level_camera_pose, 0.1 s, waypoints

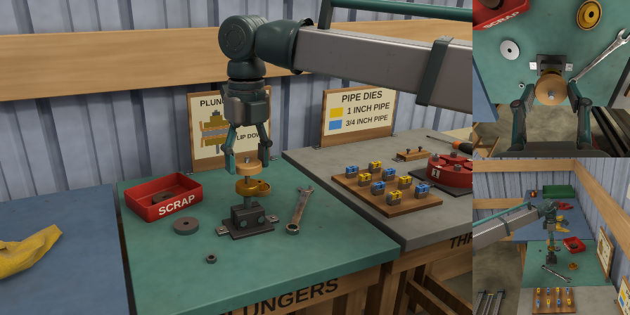R 15 268 623, 0 100 0, 90 0 43, 56. Camera 401, -1 38 92, 100 2 0
R504567406500600500590500543056

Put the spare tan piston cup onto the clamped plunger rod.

R504572406500600500590500543052
